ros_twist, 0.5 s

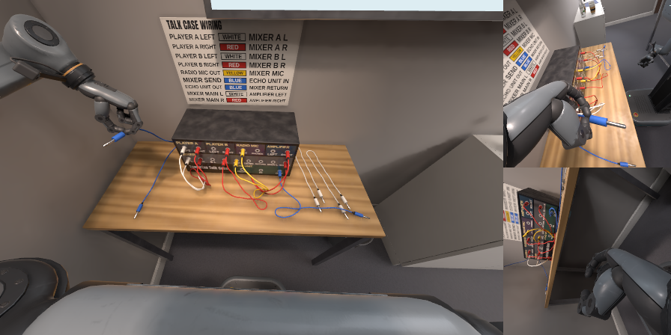R 87 -146 736, 21 96 20, 87 -9 -49, 13, tips 17 26 108, 26 67 109, 6 44 75, -13 41 67. L 473 360 1131, -35 7 -94, -39 90 21, 0, tips 15 -37 107, 24 -50 109, 6 -45 64, -14 -43 56. Base. Head 2 52. Camera 124 2 1441, 61 2 -79, 3 -100 0

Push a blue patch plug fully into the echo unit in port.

right_twist: {linear: {x: 0.000, y: 0.000, z: 0.000}, angular: {x: 0.00, y: 0.00, z: 0.00}}
right_gripper: {position: 0.013}
right_thumb: {thumb_x: 0.000, thumb_y: 0.000, thumb_z: 0.000}
right_index: {index_x: 0.000, index_y: 0.000, index_z: 0.000}
right_middle: {middle_x: 0.000, middle_y: 0.000, middle_z: 0.000}
right_ring: {ring_x: 0.000, ring_y: 0.000, ring_z: 0.000}
left_twist: {linear: {x: -0.052, y: -0.159, z: 0.065}, angular: {x: 0.25, y: -0.08, z: -0.88}}
left_gripper: {position: 0.000}
left_thumb: {thumb_x: -0.001, thumb_y: 0.014, thumb_z: 0.008}
left_index: {index_x: 0.002, index_y: -0.012, index_z: 0.010}
left_middle: {middle_x: 0.000, middle_y: 0.001, middle_z: 0.007}
left_ring: {ring_x: 0.000, ring_y: 0.002, ring_z: 0.007}
cmd_vel: {linear: {x: 0.000, y: 0.000}, angular: {z: 0.000}}
head: {pan: 0.00, tilt: 0.00}
